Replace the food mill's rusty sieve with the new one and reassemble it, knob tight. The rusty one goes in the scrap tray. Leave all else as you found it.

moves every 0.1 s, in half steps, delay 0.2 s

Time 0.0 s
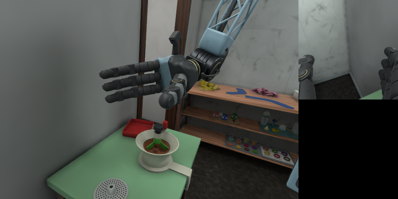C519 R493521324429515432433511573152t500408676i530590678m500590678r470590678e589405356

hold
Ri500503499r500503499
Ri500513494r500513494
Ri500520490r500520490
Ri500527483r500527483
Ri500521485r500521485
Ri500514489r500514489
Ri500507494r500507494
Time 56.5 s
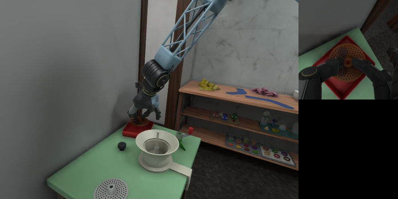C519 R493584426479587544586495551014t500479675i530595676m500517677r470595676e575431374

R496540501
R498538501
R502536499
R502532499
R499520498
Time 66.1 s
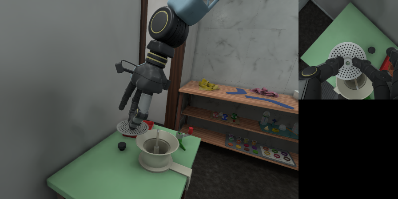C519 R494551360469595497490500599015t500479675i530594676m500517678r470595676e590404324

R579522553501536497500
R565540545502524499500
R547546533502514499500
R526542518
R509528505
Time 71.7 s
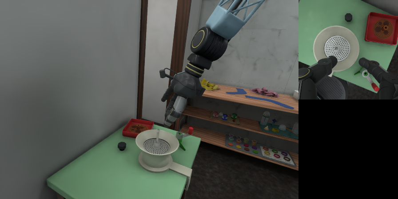C519 R523561383464593505511499599050t500462676i530624657m500535678r470624657e599402336

R537524535500490511500e506508547
R537526535500490511500e504512548
R539534538498490512500
R545544542498490512500
R542548541499492509500
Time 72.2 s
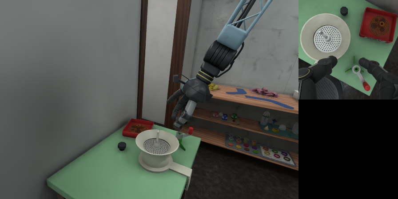C519 R533568392456590502502499600050t500462676i530624657m500535678r470624657e601404349

R530546527
R516536513501498502500
R507518506
hold
R500498500
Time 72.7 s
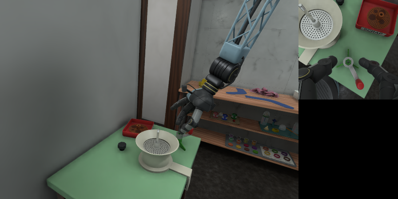C519 R540578398452588499498500600050t500462676i530624657m500535678r470624657e598410361

hold
hold
hold
R500518500t500503500m500496500
R500538500t500505500m500495500
R500554500t500505500m500494500
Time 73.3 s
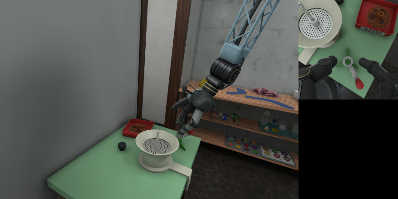C519 R540577398452588500499500600050t500462676i530624657m500535678r470624657e597410361

R500556500t500505500m500495500
R502552499t500505500m500495500
R500546500t500505500m500495500
R500528500t500505500m500495500
Rt500505500m500495500
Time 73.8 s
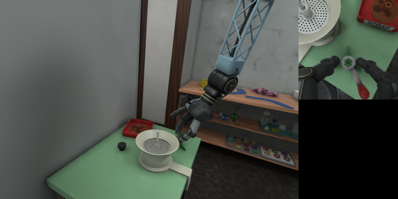C519 R540590398452588499498500600035t500469676i530624657m500527678r470624657e588419369

Rt500505500m500495500
Rt500505500m500495500
Rt500501500m500499500
Rt500510496i500497503m500482493r500497503
Rt500521491i500495505m500466483r500493506
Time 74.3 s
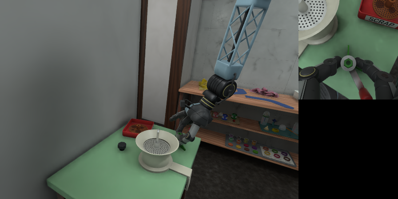C519 R540593398452588500499500600023t500475676i530624657m500522679r470624657e586420369

Rt500530486i500493506m500456474r500493506
Ri500492506m500457475r500492506
Ri500492506r500492506
Ri500492506m500457475r500492506
Ri500492505r500492505
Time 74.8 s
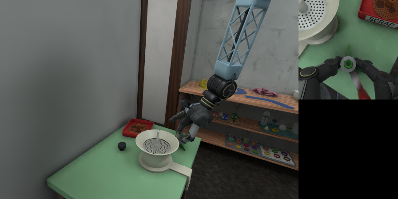C519 R540593398452588500499500600019t500477675i530616664m500519677r470616664e586420369

Ri500492505r500492505
R500490500i500492505r500493504
R500472500i500492505r500493504
R499448498500498500500
R496426495500494500500r500495502
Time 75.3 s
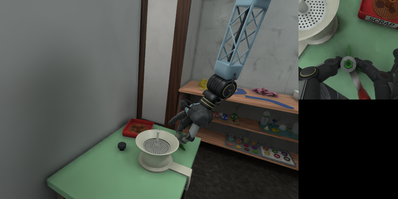C519 R540592398452588499498500600019t500477675i530604672m500519677r470604672e588419368

R490414491499488498500
R483410485499482498500r500497501
R473412476499476498500r500496501
R463416465501472497500
R453424458500470496500
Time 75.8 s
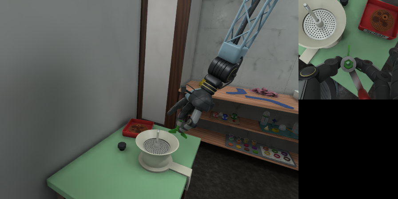C519 R537572396453588495489500599019t500477675i530599675m500519677r470597675e602406356

R443436448500468496500
R436452442500470496500e489490455
R431470435501472497500e477498464
R431488435501478497500
R439508445500484500500
